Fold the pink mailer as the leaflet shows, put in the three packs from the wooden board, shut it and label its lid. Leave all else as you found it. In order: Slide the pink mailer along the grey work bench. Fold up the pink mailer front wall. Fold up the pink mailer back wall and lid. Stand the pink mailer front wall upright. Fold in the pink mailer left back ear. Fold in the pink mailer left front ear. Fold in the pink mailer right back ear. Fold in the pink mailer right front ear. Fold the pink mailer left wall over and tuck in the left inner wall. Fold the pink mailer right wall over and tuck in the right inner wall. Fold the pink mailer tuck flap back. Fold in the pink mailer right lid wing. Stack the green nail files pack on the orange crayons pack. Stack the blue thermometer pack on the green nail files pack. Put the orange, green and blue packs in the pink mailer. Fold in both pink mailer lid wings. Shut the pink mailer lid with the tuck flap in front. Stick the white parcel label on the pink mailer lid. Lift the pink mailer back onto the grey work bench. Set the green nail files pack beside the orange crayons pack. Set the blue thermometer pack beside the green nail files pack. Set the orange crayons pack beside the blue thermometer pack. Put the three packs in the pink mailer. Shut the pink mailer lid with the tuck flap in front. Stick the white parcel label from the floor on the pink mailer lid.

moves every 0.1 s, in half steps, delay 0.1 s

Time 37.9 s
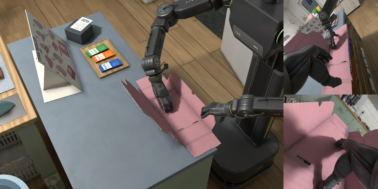C548 R510808513500600498544498410081t513468588i518609589m503612590r489611588l474606569e519747602 L562782463486599508581516443055t513495604i518427606m504427606r490426602l477426592e653718430

Rm501482508 L521496449500520496500
hold
L500500496499504498500
hold
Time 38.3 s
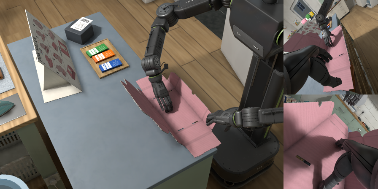C548 R510808513500600498544498410081t513468588i518611590m503612590r489611588l474606569e519747602 L565782456489599509575514436055t513495604i518427606m504427606r490426602l477426592e655719430

Rt499505504
Ri500499500m501481509
hold
Rt498505505
hold
L499500503
Rm501480509
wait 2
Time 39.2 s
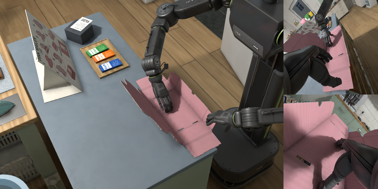C548 R511808513500600498544498410081t513468588i518610589m503612590r489611588l474606569e519747602 L565782456489599509575514435055t513495604i518427606m504427606r490426602l477426592e655719430

hold
Rt499506505m501479509 Lt500505500i500493498m500497499r500499500
Lt500518498i500480494m500486497r500492499l499495498
Lt499527492i500472490m500473492r500481496l498486494
Lt499528488i500474489m500472490r500472490l498478488
Lt499520487i500482490m500477489r500473487l498475482
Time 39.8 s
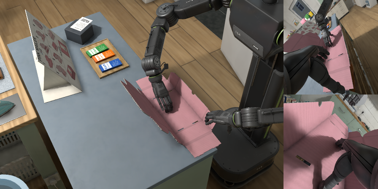C548 R511808513500600498544498410081t513468588i518610589m503612590r489611588l474606569e519747602 L565782456489599509575514435081t512520598i518399596m504402599r490408598l476414587e655719430

Rm501478509 Lt501511491i500491493m500487492r500482490l498481483
Li500496496r500491494
Rt498506505m501478510
L493504494499500498500
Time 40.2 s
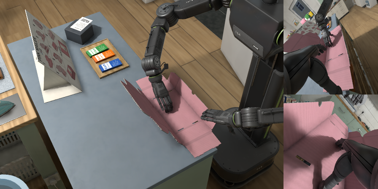C548 R511808513500600498544498410081t513468588i518610589m503612590r489611588l474606569e519747602 L565782456489599509575514436081t513531589i518390590m504390591r490390588l474395570e655719430

L478526466496506495500t500500499
Rm501477509 L461548434493512492500
Rm501477509 L450564410489516489500e414512495
L445568403487516488500
